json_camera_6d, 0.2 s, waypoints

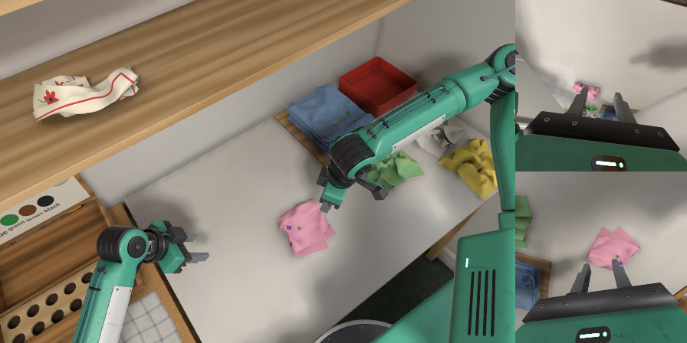R 180 74 909, -6 51 86, -40 78 -49, 41. L -144 179 840, 53 19 83, -57 -64 51, 50. Base. Camera 938, -7 -58 -81
{"right": {"position": [0.180, 0.074, 0.909], "rotation": [0.916, 0.370, -0.157, -0.398, 0.777, -0.488], "gripper": 0.041}, "left": {"position": [-0.144, 0.179, 0.840], "rotation": [-0.630, 0.744, 0.225, -0.572, -0.640, 0.513], "gripper": 0.050}, "base": [0.000, 0.000, 0.000]}

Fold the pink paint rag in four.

{"right": {"position": [0.199, 0.064, 0.913], "rotation": [0.952, 0.299, -0.062, -0.285, 0.798, -0.531], "gripper": 0.041}, "left": {"position": [-0.143, 0.179, 0.840], "rotation": [-0.630, 0.743, 0.225, -0.572, -0.640, 0.512], "gripper": 0.050}, "base": [0.000, 0.000, 0.000]}
